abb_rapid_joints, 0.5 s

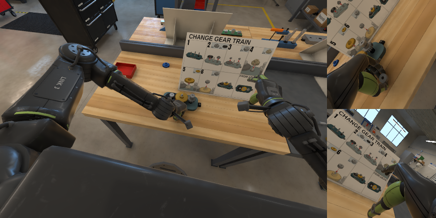R joints 13 56 -21 137 8 -70 56, 474 -267 178, 51 -3 -86, 86 -6 51, 96, tips 15 -12 123, 23 106 124, 6 106 125, -10 40 66, -21 39 60. L joints 84 23 -118 118 28 -61 92, 395 0 15, 0 0 -100, -89 46 0, 19, tips 15 -30 125, 21 -66 126, 4 -62 125, -12 -59 122, -28 -61 110. Torso joints 465. Base. Head 12 58. Camera 90 13 569, 52 11 -85, 21 -98 0
T_ROB_R: MoveAbsJ [13.5,55.6,-20.7,137.3,8.1,-70.3,56.1], vmax, fine, tool0;
T_ROB_R: g_MoveTo 96.0;
T_ROB_R: Set_thumb [15.1,-12.3,123.0];
T_ROB_R: Set_index [23.2,105.6,124.3];
T_ROB_R: Set_middle [5.9,106.2,125.3];
T_ROB_R: Set_ring [-10.0,40.0,66.0];
T_ROB_R: Set_little [-21.1,39.2,59.6];
T_ROB_L: MoveAbsJ [84.3,23.0,-118.1,118.0,28.3,-61.4,92.2], vmax, fine, tool0;
T_ROB_L: g_MoveTo 18.8;
T_ROB_L: Set_thumb [15.1,-30.4,124.5];
T_ROB_L: Set_index [21.1,-66.0,125.7];
T_ROB_L: Set_middle [3.9,-62.4,125.3];
T_ROB_L: Set_ring [-12.5,-58.9,122.0];
T_ROB_L: Set_little [-27.9,-60.8,109.5];
Set_torso [464.9];
Set_base [0.0,0.0,0.0];
Set_head [12.0,58.1];

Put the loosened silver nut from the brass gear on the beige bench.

T_ROB_R: MoveAbsJ [17.6,53.4,-23.2,137.3,10.0,-73.7,53.9], vmax, fine, tool0;
T_ROB_R: Set_thumb [14.9,-11.9,123.1];
T_ROB_R: Set_index [23.1,105.7,124.2];
T_ROB_R: Set_middle [5.9,105.2,125.3];
T_ROB_R: Set_ring [-10.0,40.0,65.9];
T_ROB_R: Set_little [-21.5,39.4,59.3];
T_ROB_L: MoveAbsJ [91.2,24.3,-115.5,122.6,36.3,-63.3,90.9], vmax, fine, tool0;
T_ROB_L: g_MoveTo 38.4;
T_ROB_L: Set_thumb [15.1,-20.4,124.6];
T_ROB_L: Set_index [21.2,-73.7,125.8];
T_ROB_L: Set_middle [3.9,-72.2,125.3];
T_ROB_L: Set_ring [-12.5,-72.6,121.9];
T_ROB_L: Set_little [-27.9,-74.6,109.5];
Set_torso [459.6];
Set_base [0.0,0.1,0.0];
